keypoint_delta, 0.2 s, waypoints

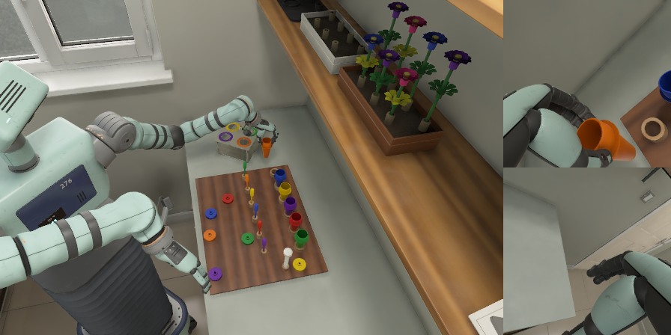R -134 733 343, 0 100 0, 83 0 -55, 81, tips 13 -10 103, 18 89 104, 3 90 105. L 67 932 989, 1 100 0, -96 1 -27, 31, tips 13 -17 104, 18 -60 105, 4 -61 105. Base. Camera 1096, 1 74 67, 100 -1 0

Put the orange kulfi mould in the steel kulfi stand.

R500500500 L465481534513499500483500498t501489498i500508498m500503499 B500500500
